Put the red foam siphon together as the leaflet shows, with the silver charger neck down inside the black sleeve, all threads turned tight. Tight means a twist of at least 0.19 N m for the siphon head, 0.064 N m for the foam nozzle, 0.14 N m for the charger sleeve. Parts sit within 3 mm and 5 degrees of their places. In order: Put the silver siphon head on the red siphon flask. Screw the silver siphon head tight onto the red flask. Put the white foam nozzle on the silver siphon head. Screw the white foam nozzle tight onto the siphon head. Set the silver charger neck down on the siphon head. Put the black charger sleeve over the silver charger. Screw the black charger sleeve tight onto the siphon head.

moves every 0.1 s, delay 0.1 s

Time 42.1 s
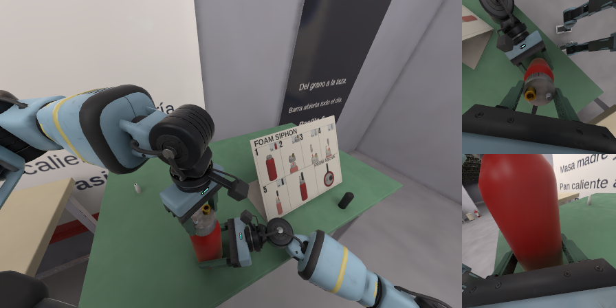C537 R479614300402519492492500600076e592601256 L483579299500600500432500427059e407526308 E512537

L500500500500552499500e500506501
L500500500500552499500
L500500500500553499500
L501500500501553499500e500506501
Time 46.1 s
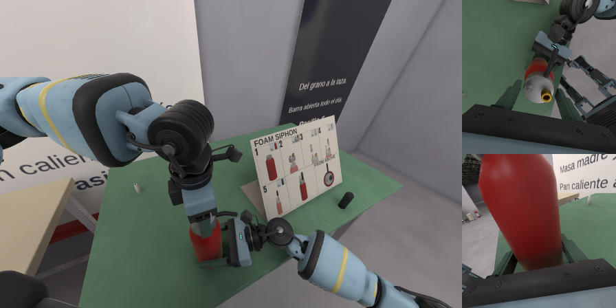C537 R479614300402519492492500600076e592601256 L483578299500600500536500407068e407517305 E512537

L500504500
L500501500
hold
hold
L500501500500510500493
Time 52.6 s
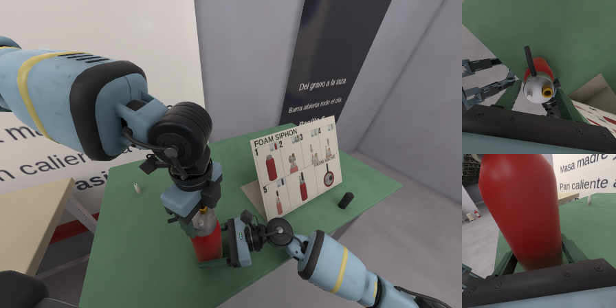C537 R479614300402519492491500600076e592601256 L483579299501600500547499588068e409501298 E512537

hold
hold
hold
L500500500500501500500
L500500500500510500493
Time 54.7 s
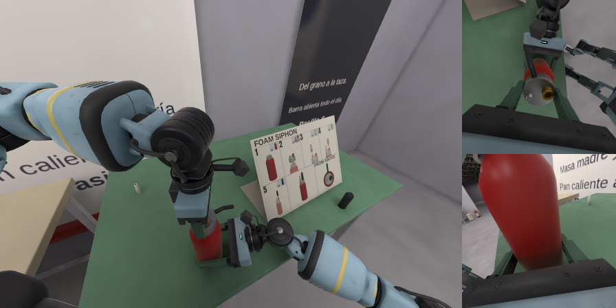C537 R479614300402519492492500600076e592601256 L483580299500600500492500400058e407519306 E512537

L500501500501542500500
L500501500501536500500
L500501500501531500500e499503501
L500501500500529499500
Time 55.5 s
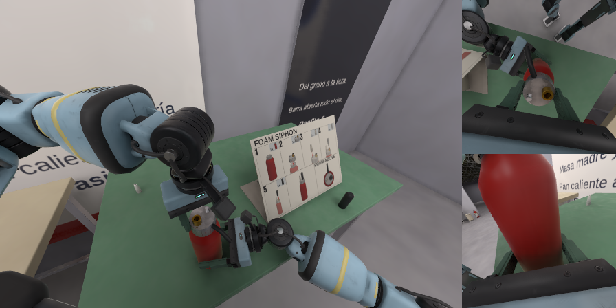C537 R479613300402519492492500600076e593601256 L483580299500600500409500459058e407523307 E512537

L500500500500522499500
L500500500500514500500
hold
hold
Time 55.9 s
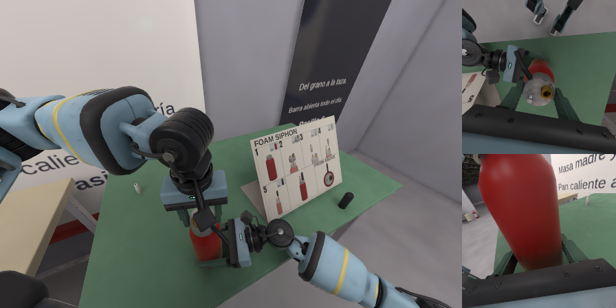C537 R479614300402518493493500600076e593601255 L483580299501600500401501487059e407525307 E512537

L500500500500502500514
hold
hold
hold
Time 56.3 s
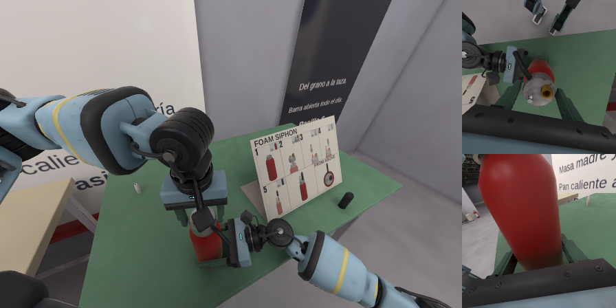C537 R479614300402519492492500600076e592601256 L483580299501600500401501489073e407525307 E512537

hold
L500491500
L499479500500499500500e498487496
L490475506502487500497e490483491
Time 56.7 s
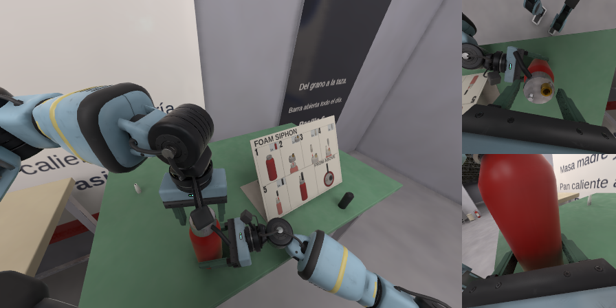C537 R479614300402518492491500600076e592601256 L483578299501600500401501489073e407524307 E512537

L477480514505473501500e480486487
L466494521507461500497e471495484
L461508525509453499495e465504483
L458516527509450497500e464510481
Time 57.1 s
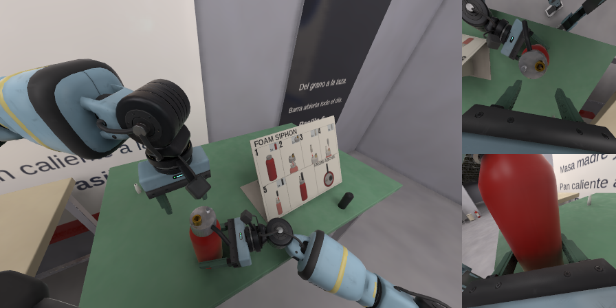C537 R479614300402519492492500600076e592601256 L470573308498600510421504439065e394520300 E512537

L458517527510450496497e464512480
L458517527511450494500e467514479
L458517527512450492497e468515477
L458518527512451491500
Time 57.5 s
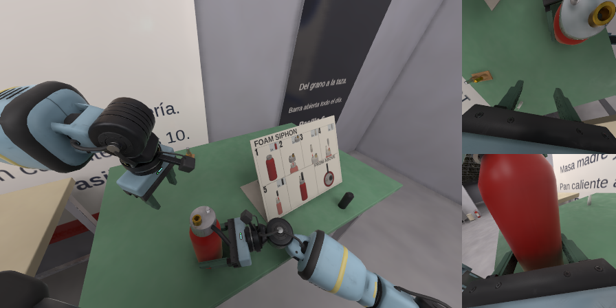C537 R479614300402519492492500600076e592601256 L452581319495597523485522404059e379526290 E512537

L458517527512452489497
L458516527512452487500
L458517526513452486497
L458517526514453485500
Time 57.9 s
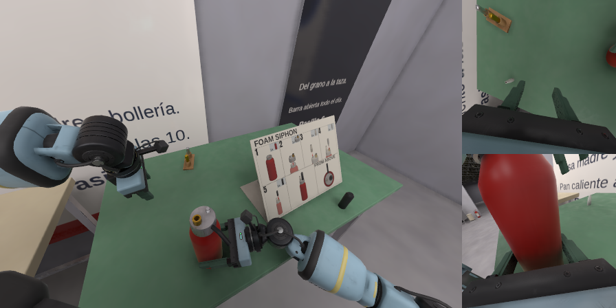C537 R479614300402519492492500600076e592601256 L435587329492594534549533419053e371533282 E512537

L458517527514454483497
L458517527514455481500
L458517527515456480500
L461520527514459480500
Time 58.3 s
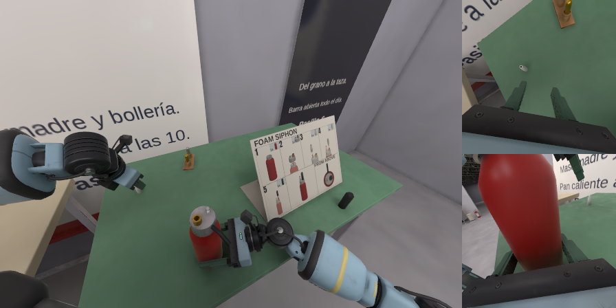C537 R479614300402519492492500600076e592601256 L415596342487587547597521486050e361542269 E512537

L466524526513465481500e494505489
L476528522510476487500
L486531517506488493497
L494528512502495497500
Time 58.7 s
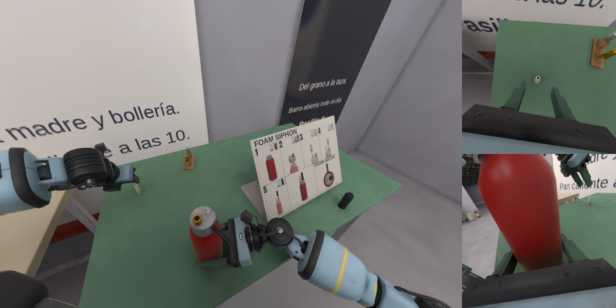C537 R479614300402519492491500600076e592601256 L403608352485583554597501525048e360544267 E512537

L498519508
L500510504
hold
hold
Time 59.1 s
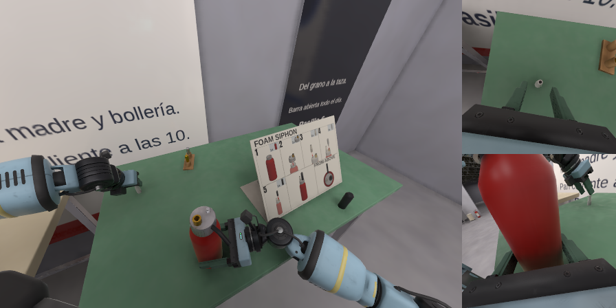C537 R479614300402519492491500600076e592601256 L402613354485583554596500527047e361545269 E512537

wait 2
L500508502500501500495
L500517505500501500489
L499522509
L498521511500500500497
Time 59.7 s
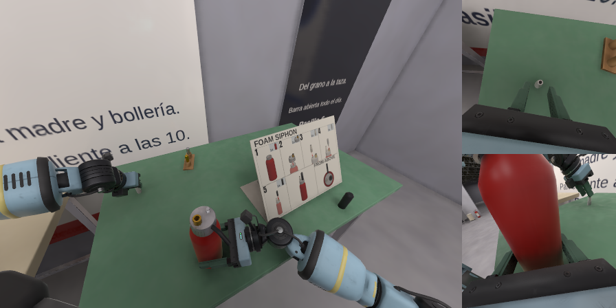C537 R479614300402519492491500600076e592601256 L403618355486583554597500526036e363547272 E512537

L498516510
L498511507e504499507
L499505504
hold
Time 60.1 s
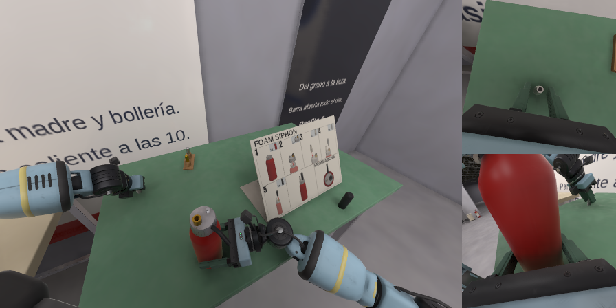C537 R479614300402519492491500600076e592601256 L402624359486583554597500526033e365547275 E512537

hold
L500500499500500500476
hold
hold
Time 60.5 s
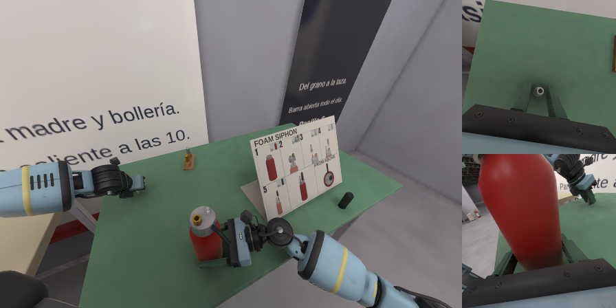C537 R479614300402519492491500600076e592601256 L402624359486583554597500526023e365547275 E512537

hold
hold
hold
L500488500
L501475498499502500500
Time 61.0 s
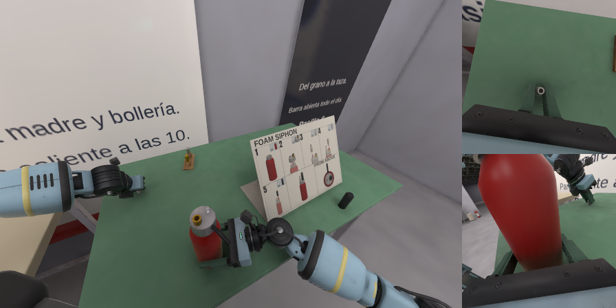C537 R479614300402519492491500600076e592601256 L402624359485583554597500526016e365547275 E512537

L510465490496509501500
L521461481492517502500
L531462472489526503500
L538466465488532503500
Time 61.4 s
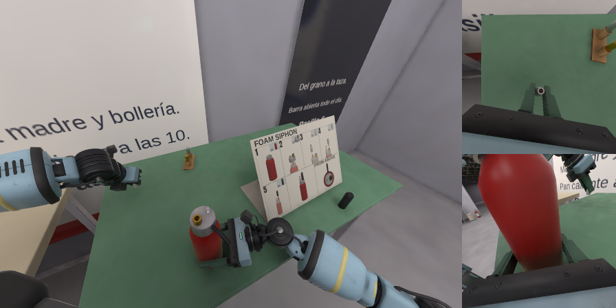C537 R479614300402519492491500600076e592601256 L410607352496588548600504502016e361543270 E512537

L540468462489535503500
L541468461490537501500
L541468461492538499500
L541467461493538497500
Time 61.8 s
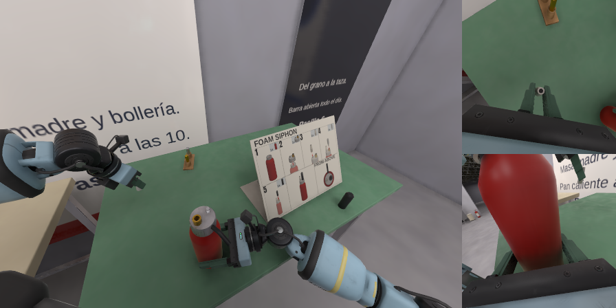C537 R479614300402519492491500600076e592601256 L425594337513593534590504456016e360541267 E512537

Re501500500 L541467461495538496500e502489503
L542466462498538494500
L542466462500537492500
L541466461501536491500
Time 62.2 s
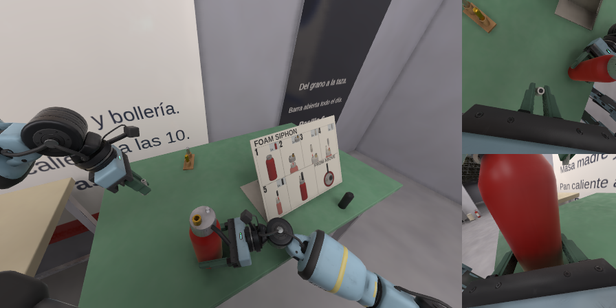C537 R479614300402519492491500600076e592601256 L445578319537592515546496412016e361537269 E512537

L540467463503535489500
L539470465504532488500
L537478471504526489500
L534487477504520492500e510490514
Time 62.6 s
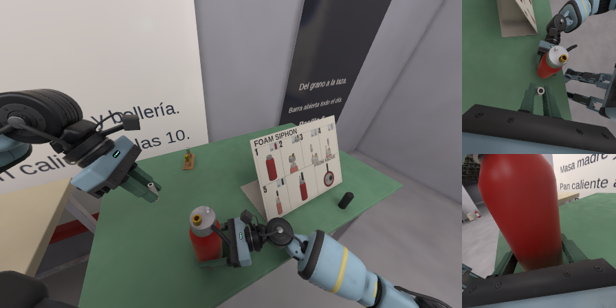C537 R479614300402519492491500600076e592601256 L460566305552586500505497400016e363534271 E512537

L526497487502511495500
L517504495
L508505499
hold
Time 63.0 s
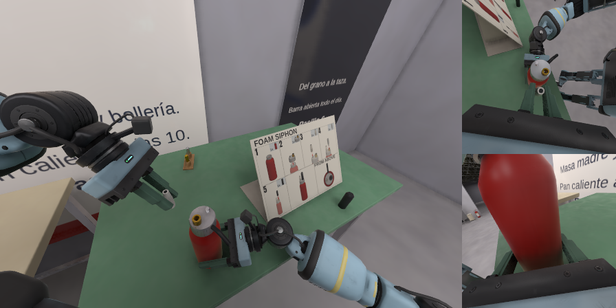C537 R479613300402519492491500600076e592601256 L470565300557582495491500400016e367531277 E512537

L500500500
hold
L502500500
L513501501
L525502503
L535503504
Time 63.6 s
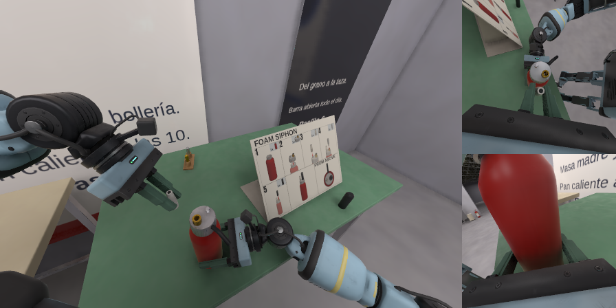C537 R479614300402519492491500600076e593601256 L474565301557582495492500400016e371530282 E512537

L538504504501500500500
L528507503
L515509502
L505506501
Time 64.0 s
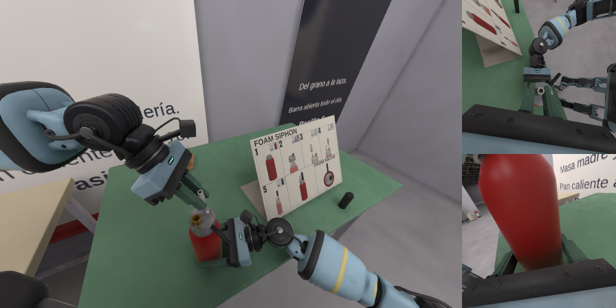C537 R479613299402519492491500600076e592601256 L487568302556583495491500400016e380527292 E512537

hold
hold
hold
L500501499
L500503499
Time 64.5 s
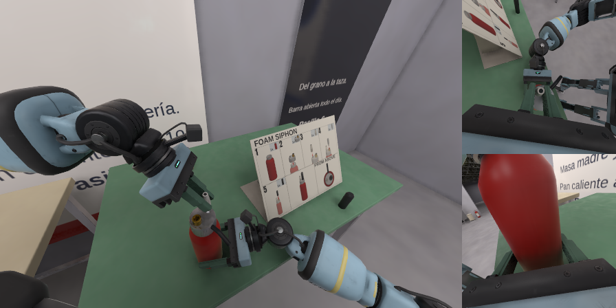C537 R479614300402519492491500600076e592601256 L488569302557582496492501400016e381528292 E512537

L500504500
L500504500
L500504500
L500504500
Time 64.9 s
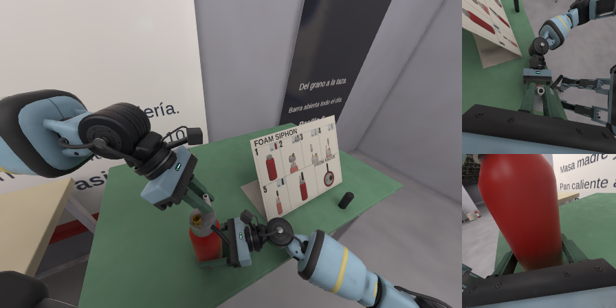C537 R479613300402519492491500600076e592601256 L488571302556582496492501400016e381528292 E512537

L500503500
L500502500
L500502500
L500503500
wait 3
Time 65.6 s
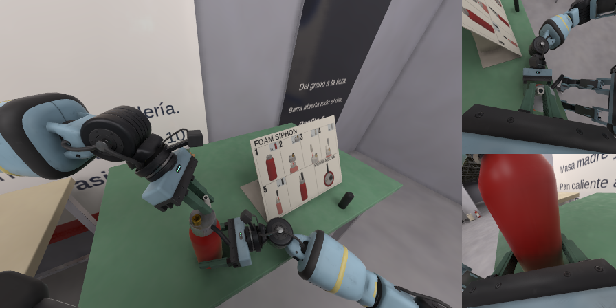C537 R479614300402519492491500600076e592601256 L488572302557582496492500400016e381529292 E512537

L500502500500500501521
hold
L500500500
hold
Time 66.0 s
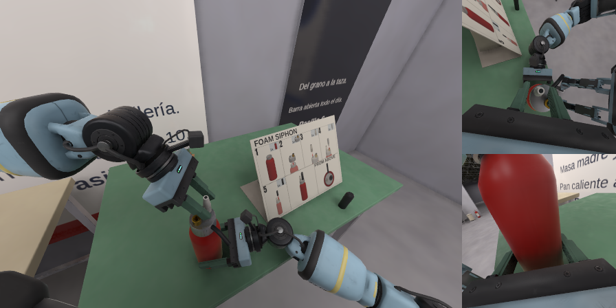C537 R479613300402518492491500600076e592601256 L488572302556583495492500400037e381529293 E512537

L500499500500499501500e501495500
L500498500498496506500e508488504
L500497500496491512500
L500497500491480518500
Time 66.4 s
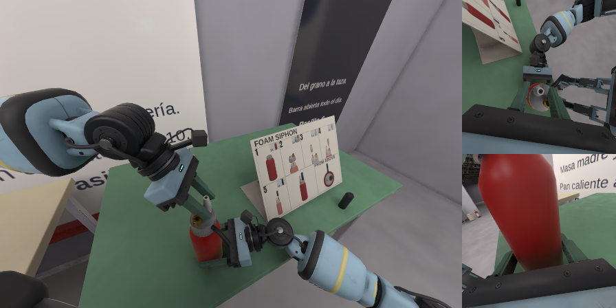C537 R479613300402518492491500600076e592601256 L488571302549587496498497400037e385524294 E512537

L500496500487469520500
L499497500486460517500e528470507
L499498500487455513500
L498498500487453509500
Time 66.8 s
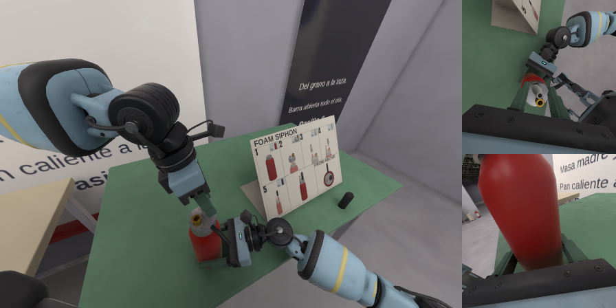C537 R479614300402518492491500600076e592601256 L487570303527596498554483417037e396513298 E512537

L499499500488452507500e512482498
L499499500490451507500
L499499500491451507500
L499500500492451506500e511491500
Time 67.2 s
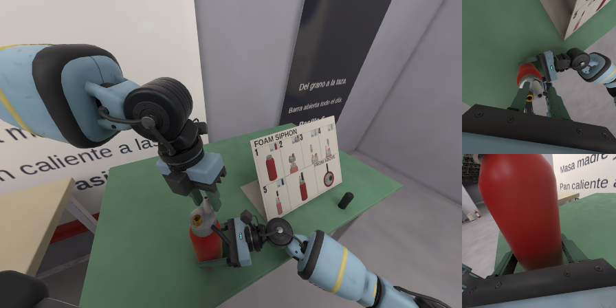C537 R479614300402518492491500600076e592601256 L487570303519598499593482469037e400507297 E512537

L499499500493451506500e511495502
L499499500494451506500e512499504
L500499500495451507500
L500499500496452506500e511497503
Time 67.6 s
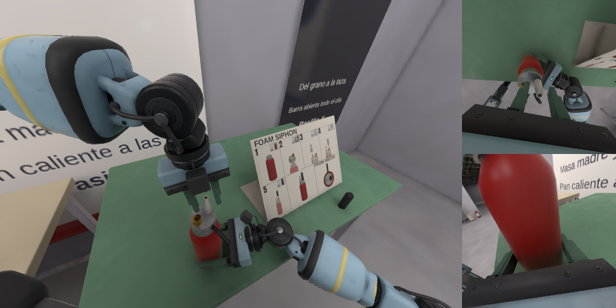C537 R479614300402519492491500600076e592601256 L487570303509600499587493550037e406503298 E512537

L499498500498454506500
L499500500498461505500
L500499500499469504500
L499500500500476503500
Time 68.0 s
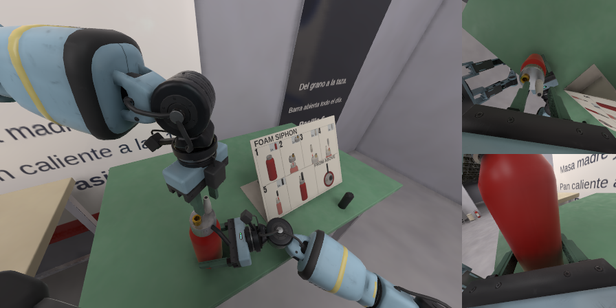C537 R479614300402518492491500600076e592601256 L486569303501600499544500590037e410500298 E512537

L499500500500482502500
L500500500500490501500
hold
hold
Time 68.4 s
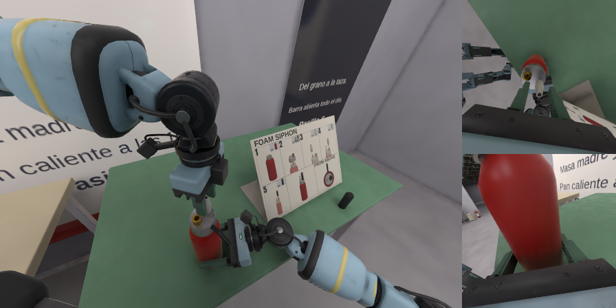C537 R479614300402519492491500600076e592601256 L486569303499600500528501596037e411498297 E512537

hold
L500504500500500500495
L500507500500500499491
L500508500
L500506500
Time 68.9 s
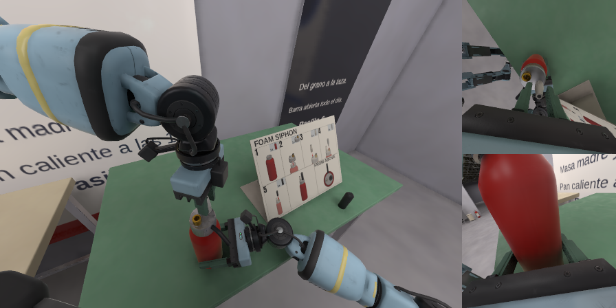C537 R479614300402519492491500600076e592601256 L486571303500600500528500596028e411499298 E512537

hold
L500501500501500500481
hold
hold
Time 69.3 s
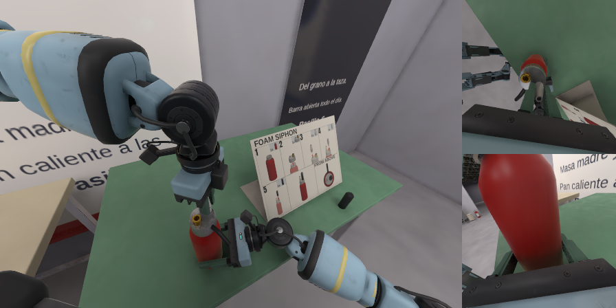C537 R479614300402519492491500600076e592601256 L486572303500600500528500596016e411500298 E512537

hold
L500500500500502500493
L500500500500513500500
L500500500500526500500
L500500500500539500500
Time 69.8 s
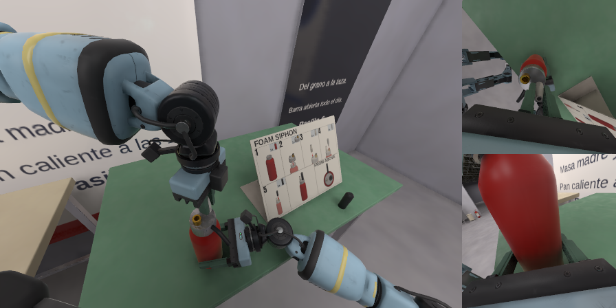C537 R479614300402519492491500600076e592601256 L486572303500600500541500591015e411500298 E512537

L500500500500549500500
L500500500500553500500e498512506
L500500500501552500500
L500500500501539500500
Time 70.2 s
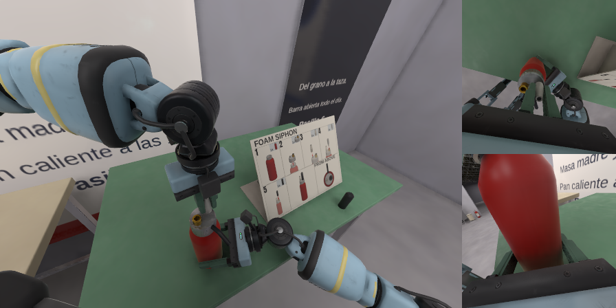C537 R479614300402518492492500600076e592601256 L486572303500600500591500541015e410506301 E512537

L500500500500526500500
L500500500500519500500
L501500500500518500500
L501500500500518500500e501502501
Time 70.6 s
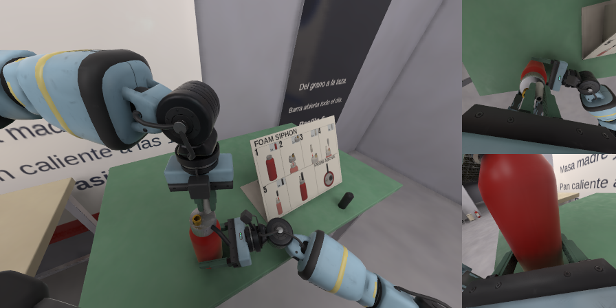C537 R479614300402518492492500600076e592601256 L486572303500600500600500502015e410509303 E512537

L500500500500520500500
L500500500500533500500
L500500500501547500500e499509504
L501500500501553500500
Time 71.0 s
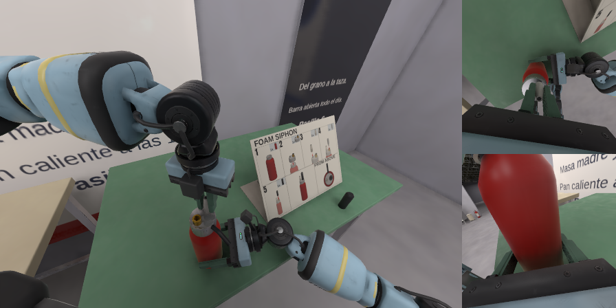C537 R479614300402518492492500600076e592601256 L486572303500600500592500460015e409511304 E512537

L501500500500552500500
L500500500500539500500e500506502
L500500500500526500500
L500500500500519500500
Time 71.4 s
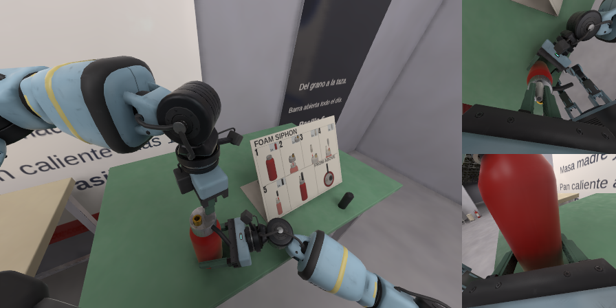C537 R479614300402518492492500600076e592601256 L486572303500600500545500411015e409515305 E512537

L501500500500518500500
L501500500500518500500
L501500500501520500500
L500500500501533500500
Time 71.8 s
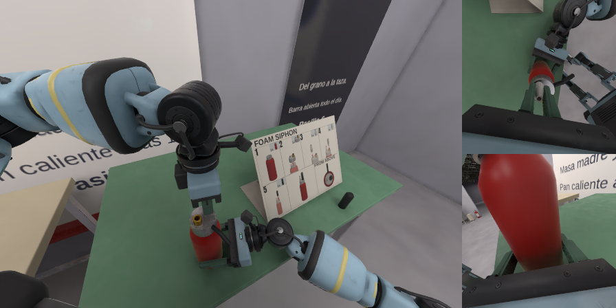C537 R479614300402518492492500600076e592601255 L486572303500600500518500402015e410517306 E512537

L500500500500544499500e499508502
L500500500500538500500
R500500500500500500500 L500500500500486500500
hold
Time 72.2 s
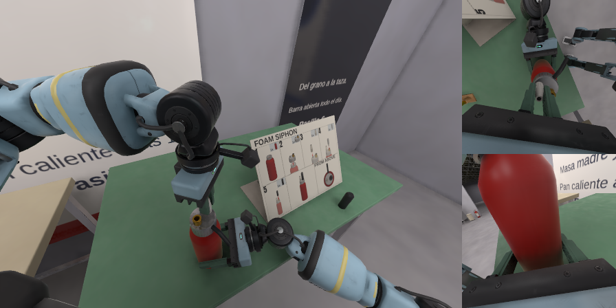C537 R479614300402518492492500600076e592601255 L486572303500600500487500401015e410519307 E512537

hold
hold
hold
L500500500500512500500
L500500500500527500500
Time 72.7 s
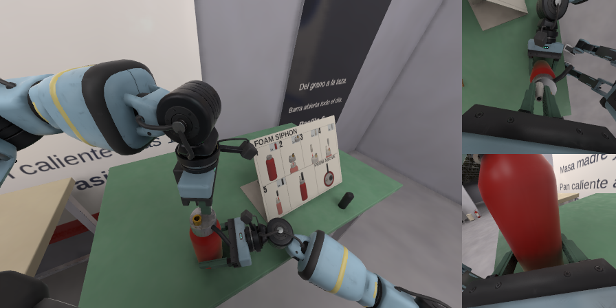C537 R479614300402518492492500600076e592601255 L486572303500600500497500400015e410519307 E512537

L500500500500540500500
L500500499500549500500e502506502
L500500499500553500500
L501500500500554500500
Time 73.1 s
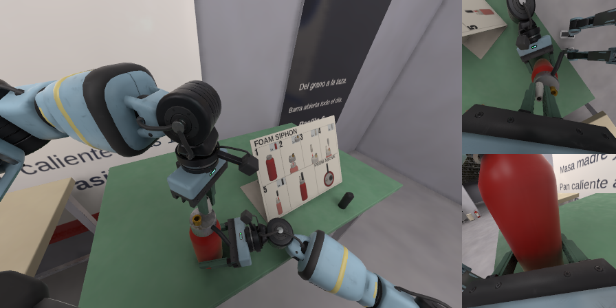C537 R479614300402518492492500600076e592601255 L486572303500600500445500417015e410522308 E512537

L500500500500554500500
L500500500500554500500e500508502
L500500499500554500500
L500500499500555500500
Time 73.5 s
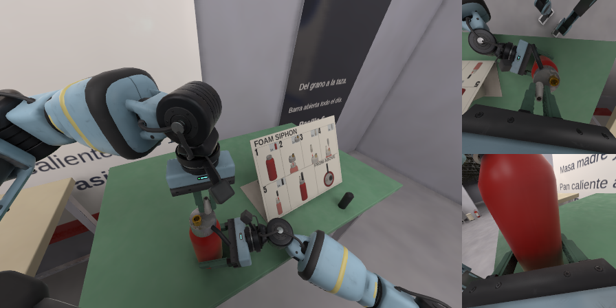C537 R479614300402519492492500600076e592601255 L486572303500600500402500483015e410526309 E512537

L500500500500555500500e501508502
L500500500500554500500
L500500500500554500500e502506501
L500500499500553500500
